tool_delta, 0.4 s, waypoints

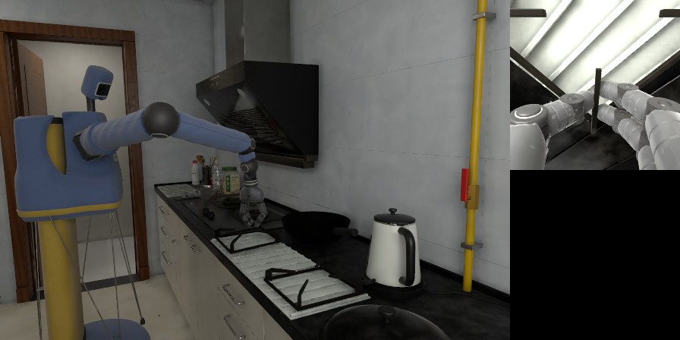R -10 420 1531, 7 99 15, -92 0 39, 0, tips 0 -10 176, 15 12 178, -15 12 178. Base. Camera 496, 0 12 99, 100 2 0

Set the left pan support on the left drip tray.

R539501390500447500501t500525487i500480491m500483492 B500500500
